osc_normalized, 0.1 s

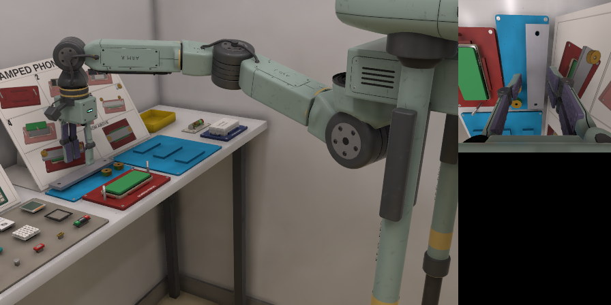R 852 202 886, 4 1 -100, 98 19 4, 43. Base. Camera -131 837 1332, 59 -72 -37, -78 -63 -2

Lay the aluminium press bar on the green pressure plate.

[0.006, -0.003, -0.025, -0.006, 0.019, 0.002, 0.28, 0.000, 0.000, 0.000]
